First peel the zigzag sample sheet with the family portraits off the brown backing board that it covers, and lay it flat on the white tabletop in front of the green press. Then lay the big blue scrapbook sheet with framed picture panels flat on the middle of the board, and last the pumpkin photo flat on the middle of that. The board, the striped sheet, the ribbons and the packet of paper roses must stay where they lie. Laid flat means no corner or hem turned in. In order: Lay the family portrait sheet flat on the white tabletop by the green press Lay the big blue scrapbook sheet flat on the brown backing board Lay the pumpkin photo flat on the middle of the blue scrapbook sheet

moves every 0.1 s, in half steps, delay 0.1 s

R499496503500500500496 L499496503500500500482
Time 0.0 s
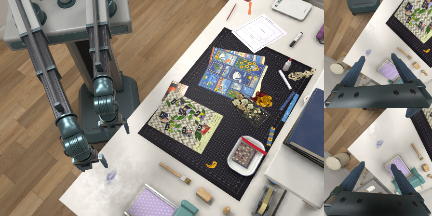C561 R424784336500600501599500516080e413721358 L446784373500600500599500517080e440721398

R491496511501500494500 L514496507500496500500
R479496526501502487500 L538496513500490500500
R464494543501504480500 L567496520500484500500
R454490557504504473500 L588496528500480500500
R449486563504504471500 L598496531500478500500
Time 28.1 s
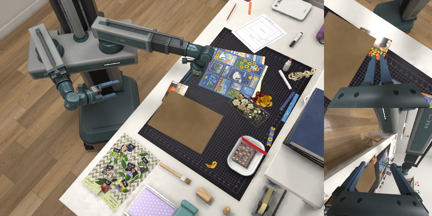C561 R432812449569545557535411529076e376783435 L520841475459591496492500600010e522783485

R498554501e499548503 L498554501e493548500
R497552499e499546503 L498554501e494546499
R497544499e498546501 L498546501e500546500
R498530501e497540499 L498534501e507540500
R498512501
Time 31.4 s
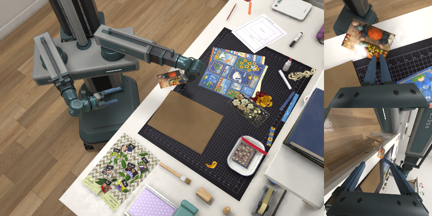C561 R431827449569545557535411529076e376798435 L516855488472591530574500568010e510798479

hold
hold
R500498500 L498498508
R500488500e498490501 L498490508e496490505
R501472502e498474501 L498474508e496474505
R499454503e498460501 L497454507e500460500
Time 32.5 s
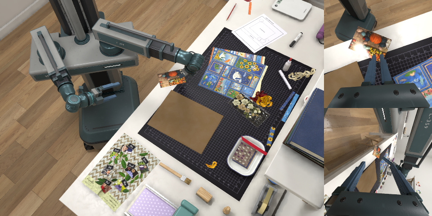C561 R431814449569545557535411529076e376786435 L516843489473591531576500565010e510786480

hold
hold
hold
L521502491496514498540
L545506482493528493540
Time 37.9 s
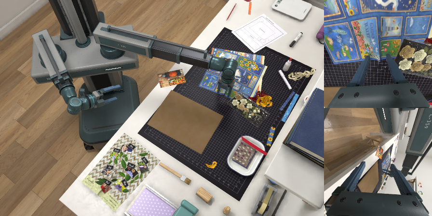C561 R431822449569545557535411529076e376794435 L575856466500600501589500455049e551794473

L502500499498500501490
L502500499500500500490
L500500500500502500490
L498500501498502501490
L498500501499500503490
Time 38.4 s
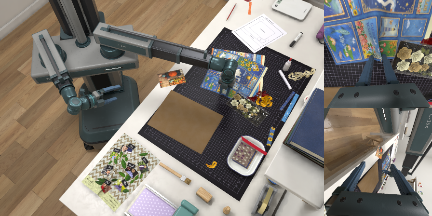C561 R431822449569545557535411529076e376794435 L575856465501600501589499454025e551794473

L498500501499500503490
L497502502499500503491
L495502503499500503492
L497500502499498503495
hold
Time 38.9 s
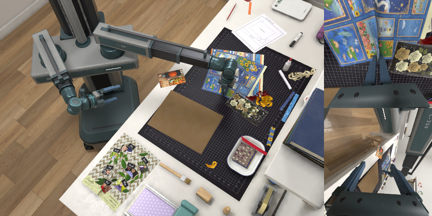C561 R431822449569545557535411529076e376794435 L575856465502600500589499454007e551794473

hold
hold
hold
hold
hold
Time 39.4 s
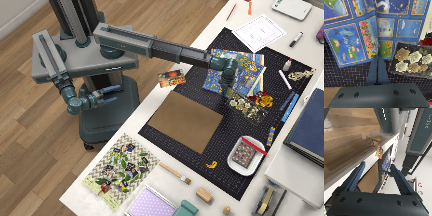C561 R431822449569545557535411529076e376794435 L575856466501600500589499455002e551794473

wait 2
R500496500 L500498500
R500488500e498490501 L500490500e501490502
R500476500e498478501 L498476501e501478502
R500460500e500464500 L498460501e501464502
R498446501e498456501 L498446501e501456502
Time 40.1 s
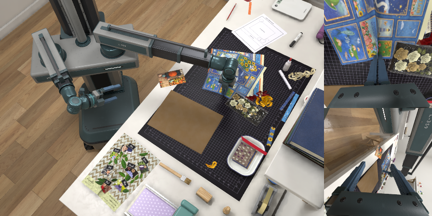C561 R432819449569545557535411529076e376792435 L575854466500600500589500455002e551792473

R498436501e497452499 L498436501e502452499
R498440501e497452499 L498436501e502452499
R498442501e497454499 L498436501e502454499
R498444501e498454501 L498436501e502454499
R496446501497500502500e498454501 L498438501e502454499
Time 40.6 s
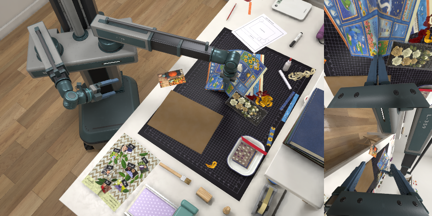C561 R432806449569544557534410528076e376779435 L575841466500600500589500455002e551779473

R496446501e498454501 L498438501e502454499
R498448501e498454501 L498438501e502454499
R498446501e500454500 L497438499e502454499
R498446501e500454500 L497438499e501454497
R498448501e500454500 L497440499e502454499
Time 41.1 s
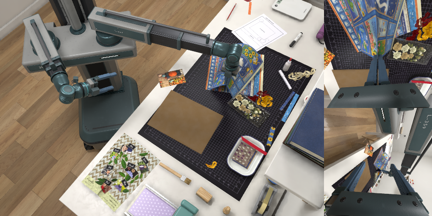C561 R432793449569544557533410528076e376767435 L575829466500600500589500455002e551767473

R498458501e501454502 L498448501e502454499
R497470502e501466502 L498462501e502466499
R497484502
R497496499 L498496501
hold
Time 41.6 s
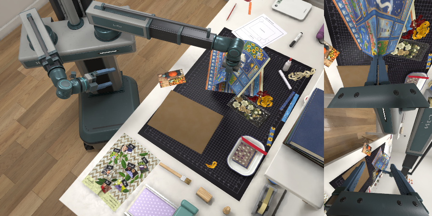C561 R432786449569545557535411529076e376757435 L575820466500600500589500455002e551757473

hold
hold
hold
hold
hold
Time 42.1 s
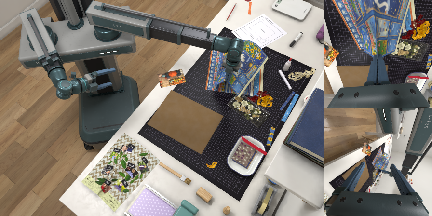C561 R432786449569545557534411529076e376758435 L575821466500600500589500455002e551758473

hold
hold
hold
hold
hold
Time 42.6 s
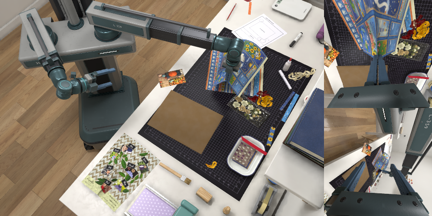C561 R432786449569545557534411529076e376758435 L575821466500600500589500455002e551758473

hold
hold
L494496499
L484496491500492500500
L472496480500482500500
L462496465500472500500
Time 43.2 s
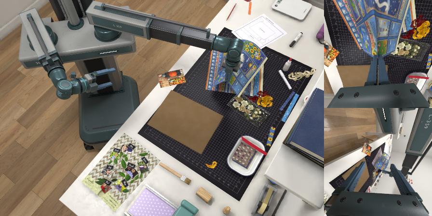C561 R432786449569545557535411529076e376758435 L574821465500600500590500456002e550758473

L457496457501466502500
L460496455501464502500
L466496453500464500500
L472496451500462500500
L475496449500462500500
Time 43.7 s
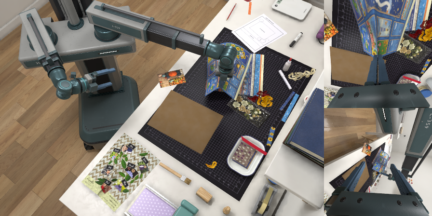C561 R432786449569545557534411529076e376758435 L565821454500600500599500484002e542758464

L477496448500462500500
L480496448500462500500
L482496447498462501500
L482496447498464501500
L483496449500464500500
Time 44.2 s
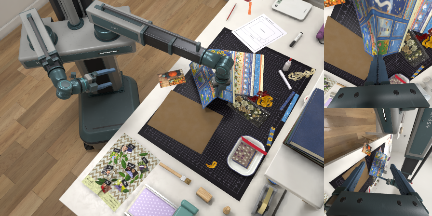C561 R432786449569545557534411529076e376758435 L560821440500600500598500519002e538758452

L483496449500462500500
L482496447500462500500
L483496449500462500500
L484496448500462500500
L484496448500464500500
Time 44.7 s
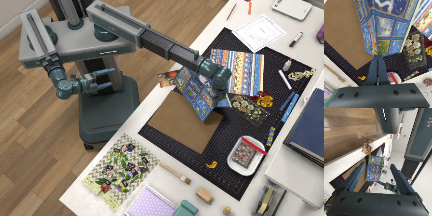C561 R432786449569545557534411529076e376758435 L556821426500600500587500550002e535758440

L484496448500464500500
L484496448500464500500
L484496448500462500500
L484496451498464501500
L486496461498472501500
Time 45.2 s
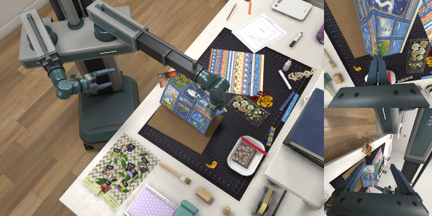C561 R432786449569545557534411529076e376758435 L552821412500600500565500576002e532758427

L489496473500480500500
L494496487
L498496497500496500500
hold
hold
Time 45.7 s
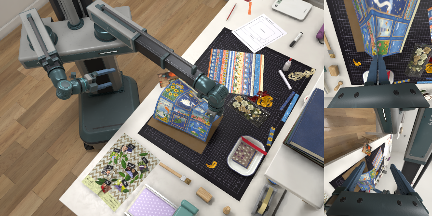C561 R432786449569545557534411529076e376758435 L550821406499600500553500585002e531758422

hold
hold
hold
hold
hold
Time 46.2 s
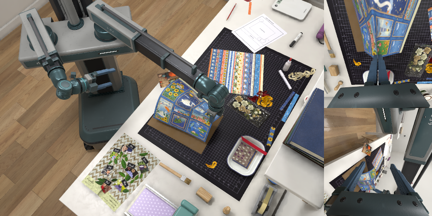C561 R432786449569545557534411529076e376758435 L551821406499600500553500585002e531758422

R497504502 L497502502
R497516502e499518503 L497514502e498518501
R499530503e500532500 L498528501e498532501
R498542501e501540502 L498542501e500540500
R498554501e501546502 L498554501e498546501
R498556501e502546503 L498556501e498546501
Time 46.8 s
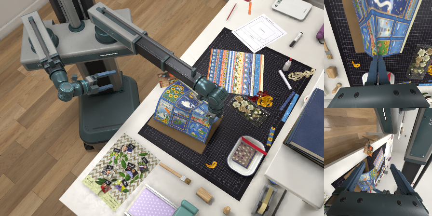C561 R432791449569545557535411529076e376763435 L550825406499600500553500585002e531763422

R498550501e501546502 L498554501e498546501
R497550502e498546501 L498554501e498546501
R497550502e499546503 L498556501e498546501
R498550501e501546502 L498556501e498546501
R498548501e500546500 L498554501e498546501
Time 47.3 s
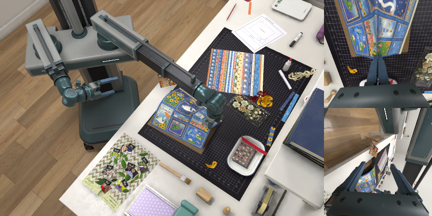C561 R432805449568547556536412530076e376776435 L550839406499600500553500585002e531776422

R498548501e500546500 L498554501e498546501
R497548502e498546501 L498554501e498546501
R498544501e498546501 L498552501e498546501
R498534501e497544499 L498542501e498544501
R498522501e497530499 L498526501e497530502
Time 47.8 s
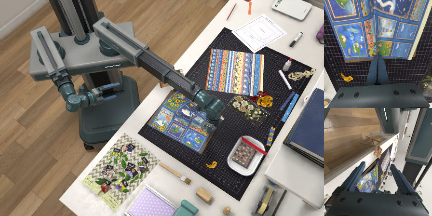C561 R432818449568546556535411530076e376788435 L550851406499600500553500585002e531788421

hold
hold
hold
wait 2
R498500501 L499498503
R498502501 L498502501
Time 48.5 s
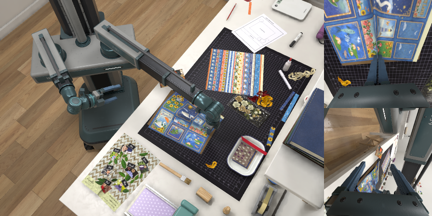C561 R432821449569545557535411529076e376792435 L550855406499600500553500585002e531792421

R498502501 L498502501
hold
hold
L498500501499500498540
L498500501499500498540
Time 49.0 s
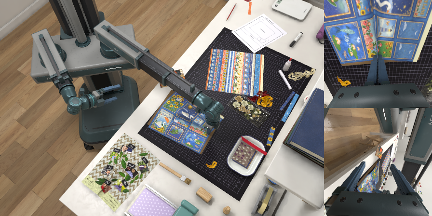C561 R431821449569545557534411529076e376793435 L550855406499600500553500585002e531793421

L498500501500500500540
L498500501500500500540
L501500502500498500540
L502500503500498500540
L502500503498500501528
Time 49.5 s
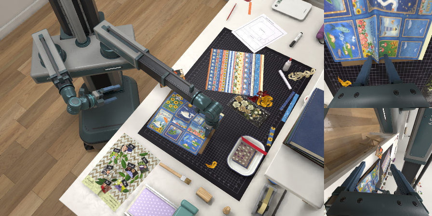C561 R431821449569545557534411529076e376793435 L550855405500600500552500585041e531793421

L501500502
hold
hold
hold
hold
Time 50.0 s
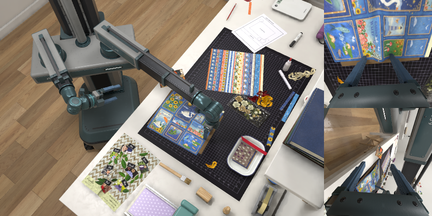C561 R431821449569545557534411529076e376793435 L550855406500600501552500585069e531793421

hold
L500500500498500501510
hold
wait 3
L503500501
hold
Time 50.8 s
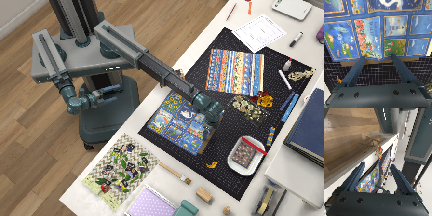C561 R431821449569545557534411529076e376793435 L550855406500600501552500585078e531793421

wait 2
R500498500 L500498500
R500488500e498490501 L500490500e499490503
R500472500e498474501 L500472500e499474503
R499454503e500458500 L500454500e499458503
R498446504e498452501 L498444501e499452503
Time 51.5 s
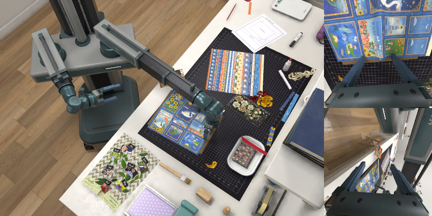C561 R432818449569545557535411529076e376791435 L550852406499600500552500585079e531791422

R498448501e500452500 L498446501e498452501
R498460501e500462500 L498458501e498462501
R498476501e500478500 L498474501e498478501
hold
hold
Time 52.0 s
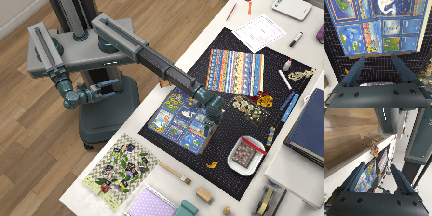C561 R432809449569545557535411529076e376780435 L550843406499600500552501585079e531780422

R507498510500502500500 L504498531507502496460
R515498519 L509496564511506491460
R523498528500502500500 L512494593515510487460
R528498532500504500500 L515492608520512487500
R533496535 L517490619523514484460
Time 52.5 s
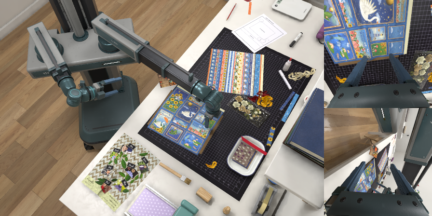C561 R436809453569546556535411529076e378780438 L553843420506599508556490582060e529780428

R533496535500504500500 L518486620522512483467
R534496533500504500500 L517484619521512481500
R533496531500504500500 L517480616519512482500
R536496529500504500500 L516478617520512484500
R538498528500504500500 L517474616521512481500
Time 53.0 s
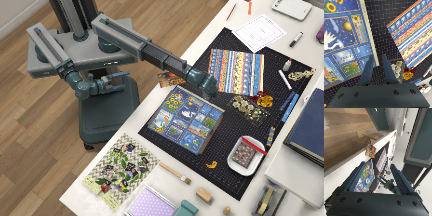C561 R445809461571545554536411527076e384780446 L557840450522594525562467571020e523780447

R538498528500504500500 L517472616521514481500
R536496529499504498500 L516470614518512481500
R536496529499504498500 L517468611518512481500
R536496532500504500500 L515466613518512481500
R534498533500504500500 L517464611517512479500
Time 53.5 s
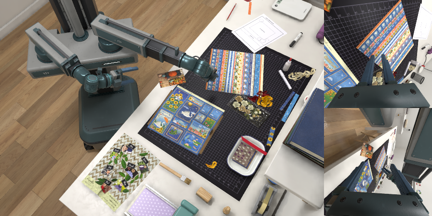C561 R456809468573545551537411526076e391780453 L562833480540584537562446556020e515780467

R534496533500504500500 L517462611515512480500
R531496532500504500500 L516460610515512480500
R532498534500504500500 L517458611515512480500
R531498535500504500500 L514456611514510478500
R531496535500504500500 L515454608514510478500
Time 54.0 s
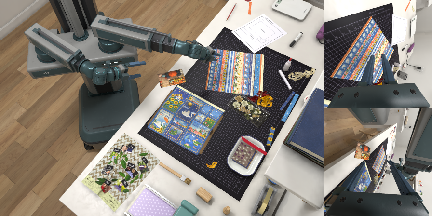C561 R465809477575546548538411525076e397780461 L567824509558570542556428541020e507780488

R529496536500504500500 L516454607514512478500
R529496536500504500500 L516452607514512478500
R527496537500504500500 L515450608514510478500
R526496538500504500500 L514450604512510478500
R526496538500504500500 L514450604512512478500
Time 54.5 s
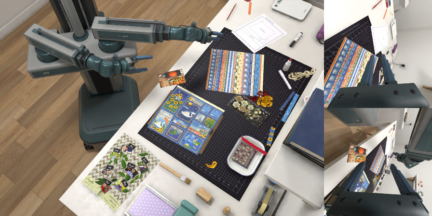C561 R473809486576545546539411523076e403780469 L571813537574552543545415526020e500780510

R526496538500504500500 L515448605512512478500
R529498536500504500500 L516448603512510478500
R529498533500504500500 L514448599510510479500
R525496527 L511456582509508482500
R516496516500502500500 L506466556506504487500
